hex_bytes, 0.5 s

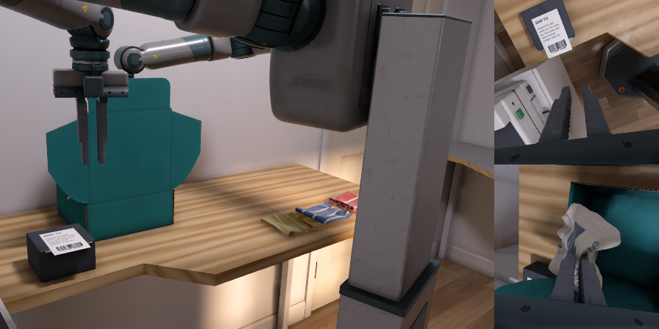R -383 336 1237, -30 93 -22, 73 37 57, 6. L -283 255 890, 0 100 0, 91 0 42, 18. Base. Camera 547, 2 27 96, 100 -6 0

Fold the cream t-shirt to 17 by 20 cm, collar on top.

805B0F82F83B7F6807F7E7FD7FC801800800800DB9800800800
